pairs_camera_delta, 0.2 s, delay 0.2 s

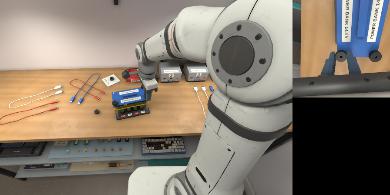R 5 -8 632, 0 67 74, -35 -70 63, 23. Base. Camera 582, 0 -67 -74

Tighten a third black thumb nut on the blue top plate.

position x=-1 y=+0 z=+1 rotation rx=+0.0 ry=+33.8 rz=+38.2 grip=-11
